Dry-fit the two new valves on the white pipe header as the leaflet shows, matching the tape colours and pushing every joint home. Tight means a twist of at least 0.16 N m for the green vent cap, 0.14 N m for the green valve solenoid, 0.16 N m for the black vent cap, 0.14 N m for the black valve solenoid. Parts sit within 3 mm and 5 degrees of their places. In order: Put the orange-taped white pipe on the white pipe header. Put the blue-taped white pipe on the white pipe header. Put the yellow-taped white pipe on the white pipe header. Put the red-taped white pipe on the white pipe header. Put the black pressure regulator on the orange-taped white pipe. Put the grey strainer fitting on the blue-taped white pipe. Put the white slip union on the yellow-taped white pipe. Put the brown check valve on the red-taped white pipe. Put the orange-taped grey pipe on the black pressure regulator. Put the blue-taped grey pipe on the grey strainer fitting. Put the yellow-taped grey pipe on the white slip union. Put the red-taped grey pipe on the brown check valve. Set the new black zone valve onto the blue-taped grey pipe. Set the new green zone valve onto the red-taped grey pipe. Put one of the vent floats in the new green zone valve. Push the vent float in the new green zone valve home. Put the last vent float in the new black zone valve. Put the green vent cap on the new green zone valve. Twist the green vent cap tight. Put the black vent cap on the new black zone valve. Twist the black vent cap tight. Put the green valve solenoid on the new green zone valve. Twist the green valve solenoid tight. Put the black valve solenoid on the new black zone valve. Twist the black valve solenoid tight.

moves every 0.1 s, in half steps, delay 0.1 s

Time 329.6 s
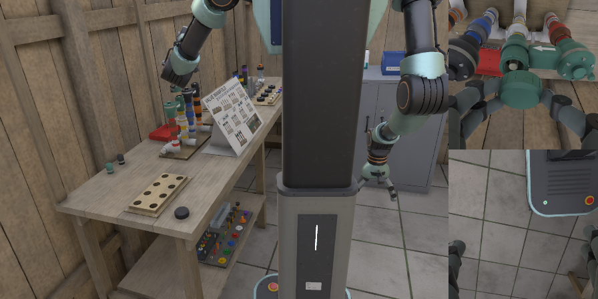C526 R615676494500600500401500510126t500425646i512574647m488574647e609563437 L434591612461591513465499406040t500527644i512469646m488471646e452556526

L506500501500502500500
hold
hold
L502498499
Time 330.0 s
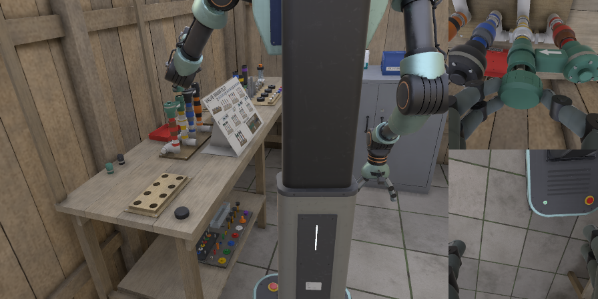C526 R615676494500600500401500510126t500425646i512574647m488574647e609563437 L435592613461591514464499407040t500527644i512469646m488471646e455557527

hold
L503500498506500501500
L502506496512500503500
L500508493512500503500
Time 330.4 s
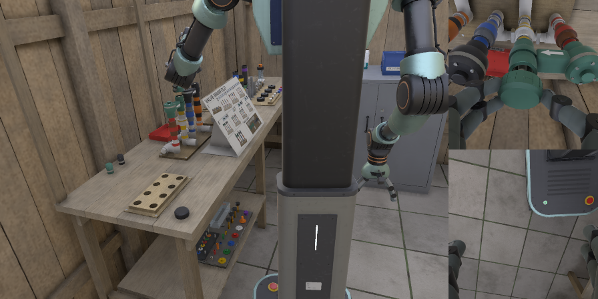C526 R615676494500600500401500510126t500425646i512574647m488574647e609563437 L435592613461591516464501407040t500527644i512469646m488471646e455557527

L501506494508500501500
L500506497t500467485i500529490m500530488
L502508499
L502514499
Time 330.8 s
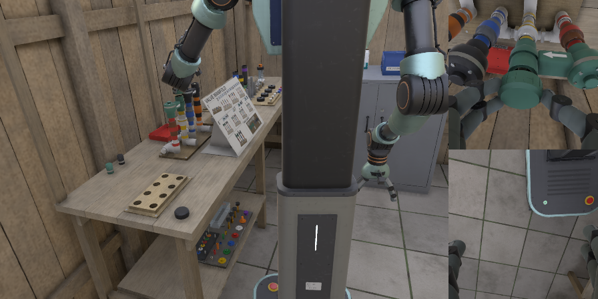C526 R615676494500600500401500510126t500425646i512574647m488574647e609563437 L435594613460589521464506407040t500527644i512470646m488471646e453558523

L503520498
L502522496
L502516496
L500508497500512500500
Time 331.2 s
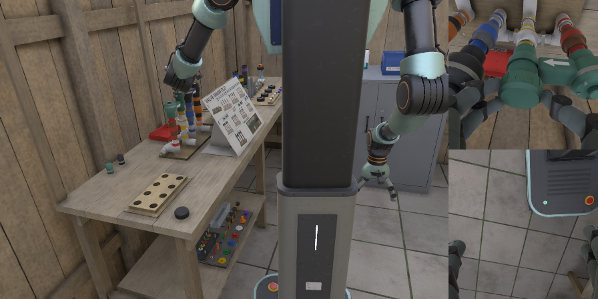C526 R615676494500600500401500510126t500425646i512574647m488574647e609563437 L435599613460589521464505407039t500527644i512470646m488472646e454559522

L499504496500532500500
L496506495500562500500
L494506495499588498500
L494506495497602500500
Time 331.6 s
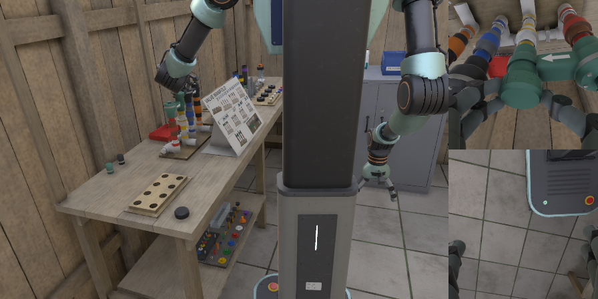C526 R615676494500600500400500510126t500425646i512574647m488574647e609563437 L435599613468589532437506422039t500527644i512470646m488472646e449557517

L493506498497602500500
L494506499499596498500
L496506501499588498500m500528490
L496504501500584500500
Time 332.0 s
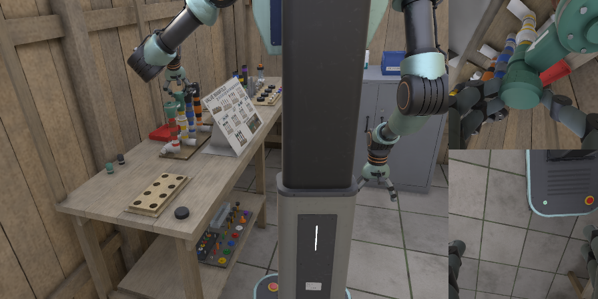C526 R615676494500600500401500510126t500425646i512574647m488574647e609563437 L434599613496589545402505481039t500527644i512470646m488472646e433544508

L496504501500582500500
L497504502500582500500
L497506502498580501500
L500504503498566501500
